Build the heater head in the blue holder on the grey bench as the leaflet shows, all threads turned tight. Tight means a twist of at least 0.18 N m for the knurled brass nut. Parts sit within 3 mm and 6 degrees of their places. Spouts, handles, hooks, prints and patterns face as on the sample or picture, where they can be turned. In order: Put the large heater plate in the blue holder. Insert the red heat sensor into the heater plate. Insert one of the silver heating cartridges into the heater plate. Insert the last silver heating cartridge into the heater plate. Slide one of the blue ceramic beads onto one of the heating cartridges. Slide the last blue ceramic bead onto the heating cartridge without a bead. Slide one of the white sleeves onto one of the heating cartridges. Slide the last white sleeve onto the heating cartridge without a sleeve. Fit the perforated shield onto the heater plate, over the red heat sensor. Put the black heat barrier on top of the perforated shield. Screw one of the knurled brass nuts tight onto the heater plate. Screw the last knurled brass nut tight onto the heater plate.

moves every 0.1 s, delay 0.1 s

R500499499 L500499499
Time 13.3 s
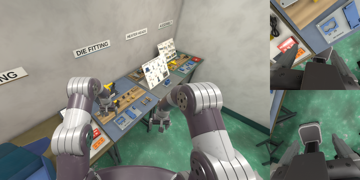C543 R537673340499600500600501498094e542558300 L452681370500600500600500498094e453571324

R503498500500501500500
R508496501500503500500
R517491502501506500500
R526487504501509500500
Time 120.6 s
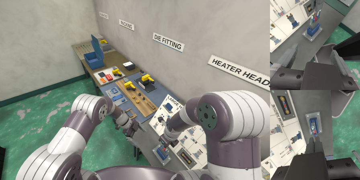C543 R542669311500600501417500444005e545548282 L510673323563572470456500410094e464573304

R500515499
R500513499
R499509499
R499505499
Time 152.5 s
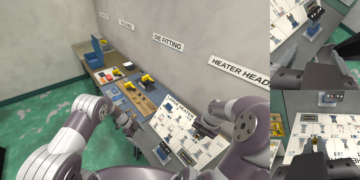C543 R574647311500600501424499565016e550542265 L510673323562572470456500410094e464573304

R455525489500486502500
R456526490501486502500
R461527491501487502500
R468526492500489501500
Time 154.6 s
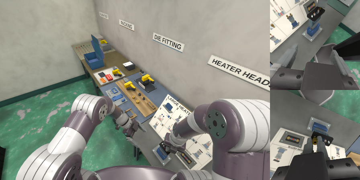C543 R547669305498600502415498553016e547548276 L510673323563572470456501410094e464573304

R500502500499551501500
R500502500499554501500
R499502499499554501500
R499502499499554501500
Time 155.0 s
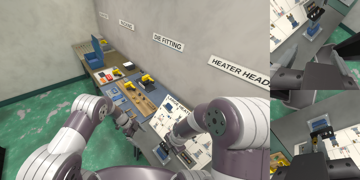C543 R547669305498600502479498598016e547547277 L510673323563572470456501410094e464573304

R499502500499554501500
R499502500499554501500
R499502499499554501500
R499502499499555501500
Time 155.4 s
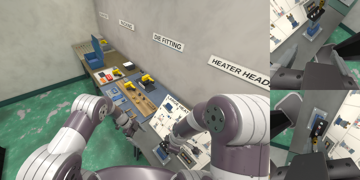C543 R547669305499600502558499582016e547546278 L510673323563572470456501410094e464573304

R499502500499554501500
R499502500499553502500
R500502499499554502500
R499502499499555501500
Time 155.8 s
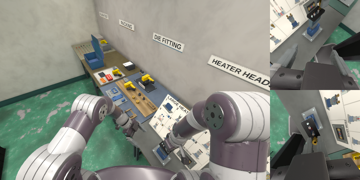C543 R547669305498600502599501513016e547546280 L510673323563572470456501410094e464573304

R499502500499554501500
R499502500499554502500
R499502499499555501500
R499502500499554501500e500501503
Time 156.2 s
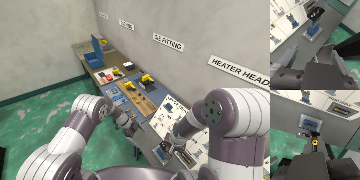C543 R547669305499600502576502435016e547545282 L510673323563572470456501410094e464573304

R499502500499553501500
R499502499500554501500
R499502499500554501500
R499502500499555502500
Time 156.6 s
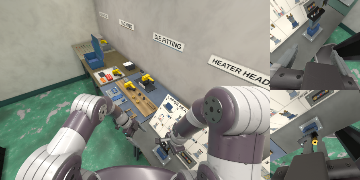C543 R547668305499600502505502400016e547545282 L510672323563572470456501410094e464573304

R499501500499554502500
R499501500499555501500
R499501499499555501500
R499501499500554501500
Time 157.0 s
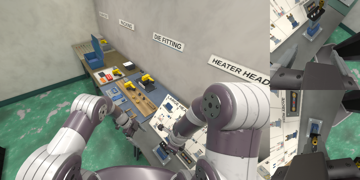C543 R547668305498600502429500429016e547544284 L510672323563572470456500410094e464573304

R499501499499554501500
R499501500499550501510
R499501500500530501500
R499501499500510500500
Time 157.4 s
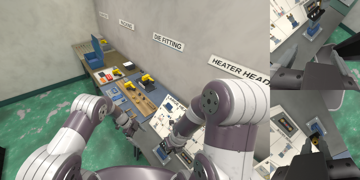C543 R547669305498600502401499489026e547544286 L510672323563572470456500410094e464573304

R500500499500502500500
R500499499500496500500
R500499499500477500500
R499499499501457499500
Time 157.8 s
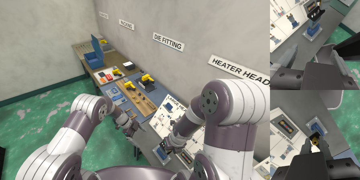C543 R547669305498600502403499475026e547544286 L510672323563572470456500410094e464573304

R500499499501448499500
R500499499501446499500
R500499499501445499500
R500499499501446499500
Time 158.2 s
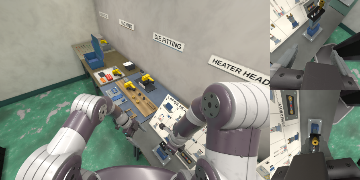C543 R547669305499600502452501412026e547545284 L510672323563572470456500410094e464573304

R499500499501445499500
R499500499500446499500
R500499499500446499500
R500499500501445499500
